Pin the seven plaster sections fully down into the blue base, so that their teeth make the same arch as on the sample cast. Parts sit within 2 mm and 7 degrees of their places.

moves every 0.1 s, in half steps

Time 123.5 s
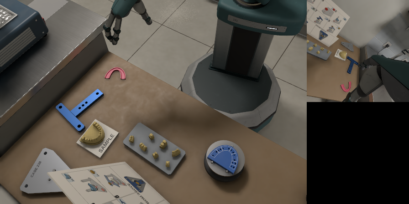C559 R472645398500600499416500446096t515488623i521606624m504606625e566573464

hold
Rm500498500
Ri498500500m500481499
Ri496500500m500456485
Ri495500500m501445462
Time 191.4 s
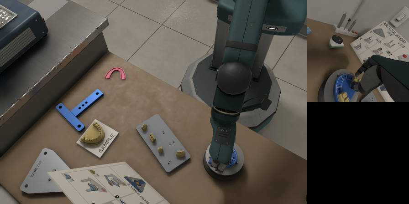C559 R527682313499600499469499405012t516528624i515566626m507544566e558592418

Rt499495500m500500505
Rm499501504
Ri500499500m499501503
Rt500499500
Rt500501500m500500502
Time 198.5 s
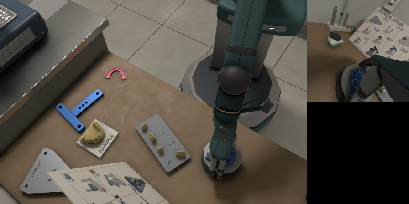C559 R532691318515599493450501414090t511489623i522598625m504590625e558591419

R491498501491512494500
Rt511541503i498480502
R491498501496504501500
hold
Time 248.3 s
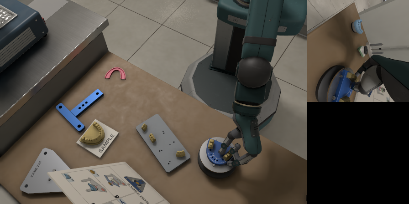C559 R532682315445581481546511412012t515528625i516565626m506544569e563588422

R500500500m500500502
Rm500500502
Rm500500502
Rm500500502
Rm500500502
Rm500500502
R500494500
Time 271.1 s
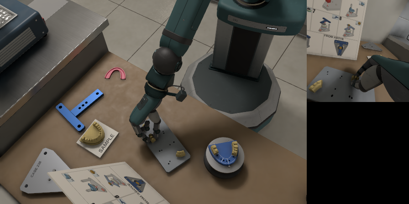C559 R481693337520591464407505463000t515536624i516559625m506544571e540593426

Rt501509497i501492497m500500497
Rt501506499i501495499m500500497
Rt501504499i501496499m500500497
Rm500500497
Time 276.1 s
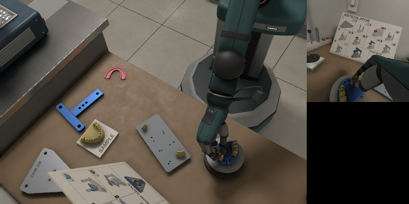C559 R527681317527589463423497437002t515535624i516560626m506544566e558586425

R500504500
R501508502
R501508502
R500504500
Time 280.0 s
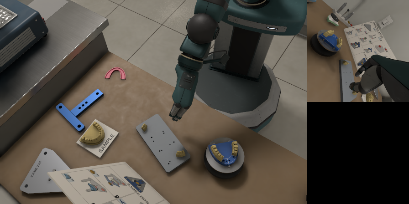C559 R500676348468595496479489403012t515528625i515566625m507543574e557579442

R466538539517480524500
R469544536516482523500
R473538531514484520500
R480526524509488513500
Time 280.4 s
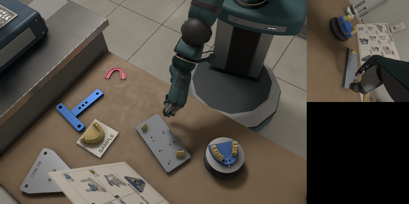C559 R493684356453588501494497400012t515528625i515566625m507543574e554580440

R488516514506494508500
hold
hold
R498500501
hold
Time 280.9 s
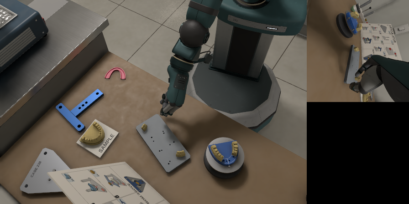C559 R491686358450586501497500400012t515528625i515566625m507543574e553580440

hold
R500514500t500504500i500497500
R501528502t500506500i500495500
R500538500t500506500i500495500
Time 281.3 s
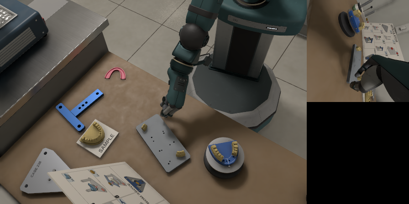C559 R491690358450586501497500400006t515532625i515562626m507543574e552581439

R500542500t501506500i501494500
R500534500t500502500i500498500
R500522500t501506498i501495498m500500499
Rt500510497i501492498m500500497
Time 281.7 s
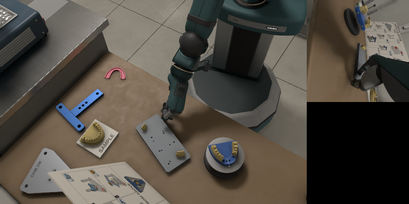C559 R491696358450586501497500400000t515536625i516558625m507543574e550584435

R500504500t501511496i502490497
Ri501493498m500500497
Rt499495501i499504501m500500503
Rt500498500i500501500m500500502
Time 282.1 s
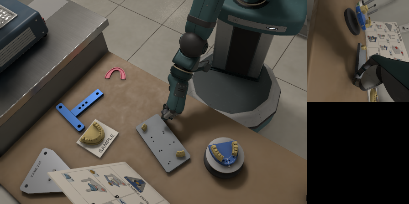C559 R491696358450586501497500400000t515540623i516555624m507543573e550584435

R493500497t500499500m500500499
R487500495500502500500t501504499i501496499
R477500492t501507498i501493498m500500497
R472498488500504500500m500500497
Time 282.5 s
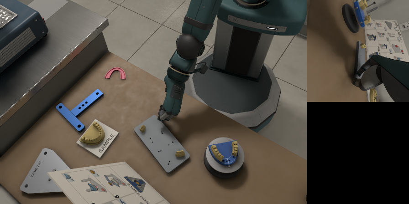C559 R488696356450586502495500400000t516541623i517552624m507543570e548585434

R469500488t500500501i499502500m500500497
R468500486500504500500m500500497
R470498485t500497501i499504502m500500506
R470500485500502500500i499504502
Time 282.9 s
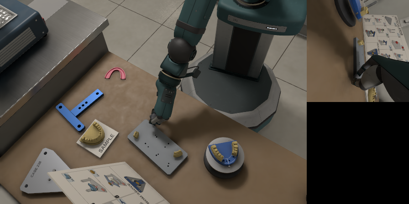C559 R481696353450587504493500400000t515539624i516554625m507543571e545587431

R471500484i499504502
R474502484500502500500i499504501
R477500485t500499500
R481500487
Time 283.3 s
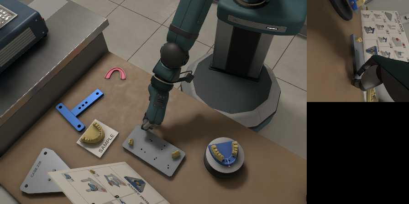C559 R476696350450587504492500400000t515537624i516556625m507543574e542590429

R489500491i500503501
R494500495
R497496500
R501494502
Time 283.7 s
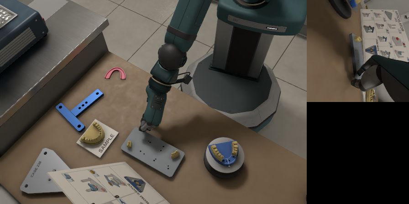C559 R475695349450587504492500400000t515537624i516558626m507543575e542591428

R502496503i499502500
Ri500500499
Ri500498499
hold
R500498500t500493500i499506500
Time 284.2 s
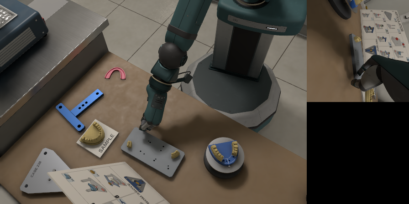C559 R475695350450587504492500400000t515537624i516557625m507543575e542590429

R500488500t500491500i499508500
R502476499
R507462493500498500500
R518456480503492500500
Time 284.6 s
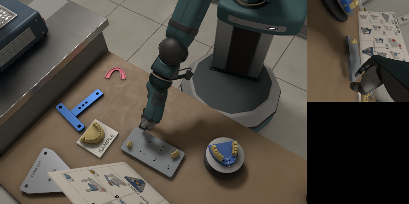C559 R476689348450586504493500400011t515529624i515565625m507544575e544588430

R534464458505484504500
R550482440509476506500
R562494429510472507500
R566498424510470507500
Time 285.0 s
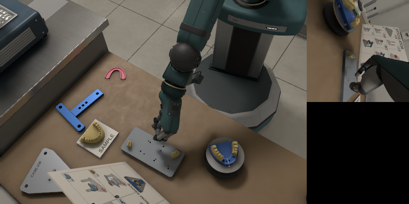C559 R487685335446584500511507401011t515528624i515565625m507544575e548589428

R562500429510472507500
R556502438507476507500
R542502455503484505500
R526500471502490503500
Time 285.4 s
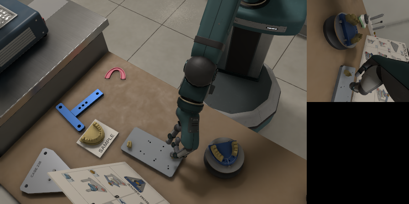C559 R497686324442582495526513404011t515528624i515565625m507544575e550592421

R514500485
R505498494500498500500
hold
hold
hold
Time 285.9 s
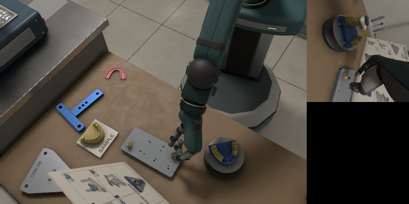C559 R498685323442581495527513405011t515528624i515565625m507544575e551592420

R499510498498504497500
R498520497498506494500
R498528497499504496500
R500530500499502498500
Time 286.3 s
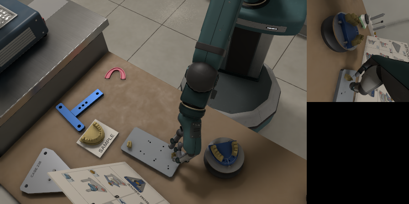C559 R498689322444583496525512404011t515528624i515565625m507544575e550594419

R500524500
R500516500
R500508500
hold
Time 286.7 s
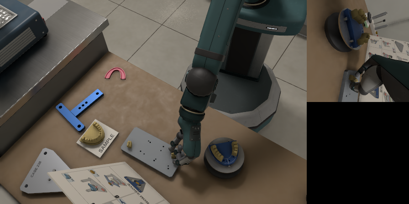C559 R498693322444583496524511404011t515528624i515565625m507544575e549595417

hold
Rt500504500i501495500
hold
Rt500504500i500495500
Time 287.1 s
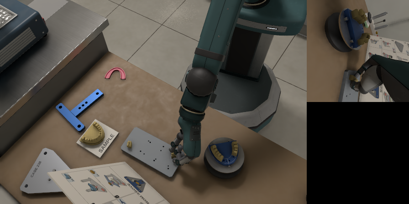C559 R498693322444583496524511404007t515531624i516561625m507544575e549595418

Rt500504500i500495500
Ri500495500
Rt500499500i500498500
Rt500503499i501496498m500500499
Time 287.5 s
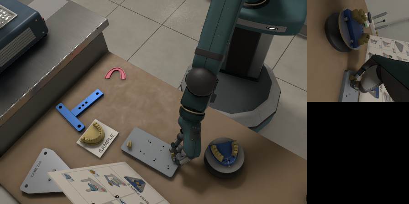C559 R498693322444583496524511404004t515533624i516558626m507544575e549595418

Rt500507498i501493497m500500497
Rt501511497i502491497
Rt501510497m500500497
Ri501491497m500500497
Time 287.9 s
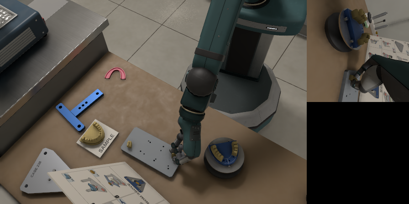C559 R498693322444583496524511404002t515534624i516557625m507544572e549595418

Ri501490497m500500497
Rm500500497
Rm500500497
hold
Rm500500497
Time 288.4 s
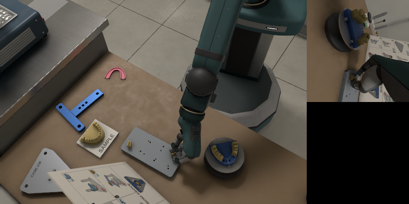C559 R498693322444583496524511404002t515534624i516557625m507544567e549595417

R500498500
R500494500m500500497
R500486500
R500480500
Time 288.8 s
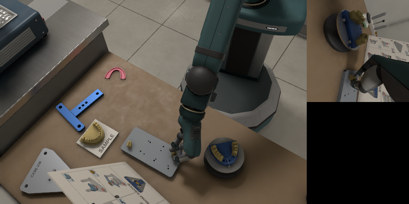C559 R498691322444583496524511404002t515534624i516557625m507544564e549595418

R509476499500498500500m500501499
R522470497500496500500
R545462490500494500500
R563456485502490499500
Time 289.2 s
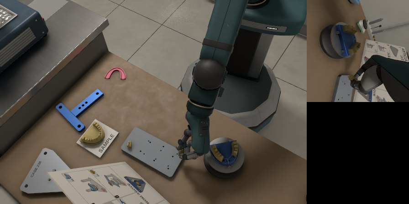C559 R504684321445583493528511405002t515534624i516557625m507545563e552592420

R576450483502488499500
R582444481499486498500
R585444481499486498500
R585450481500486497500
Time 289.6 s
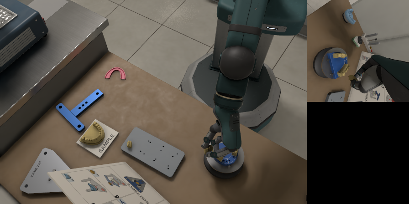C559 R522672317446583488538511408002t515534624i516557625m507545563e560587424

R578468482500488497500
R567488484500488500500
R548508488500492500500
R530520494
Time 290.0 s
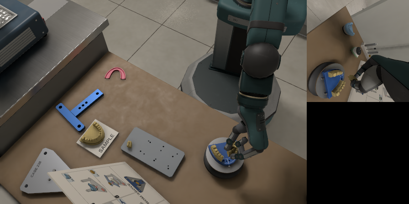C559 R534671314447584484544511411002t515534624i516557625m507545563e564586425

R513522498
R504514499500498500500
hold
R502502499
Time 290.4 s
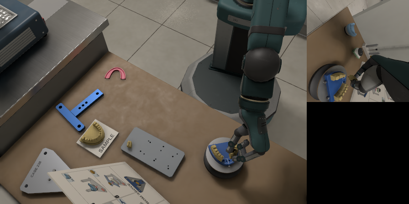C559 R535674314447584484545511411002t515534624i516557625m507545563e564586424

hold
R500500500
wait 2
R500508500499502498500
R502518499497502500500
R502522499
